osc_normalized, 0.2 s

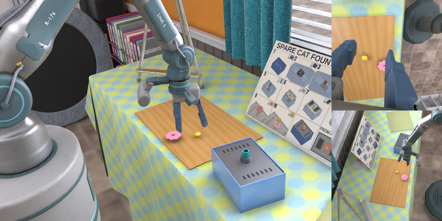R 511 35 104, -7 2 -100, -93 37 7, 68. Camera 42 -838 726, 38 79 -49, 86 -49 -13

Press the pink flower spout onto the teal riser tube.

[-0.048, 0.279, -0.081, 0.005, 0.015, -0.035, -0.51]
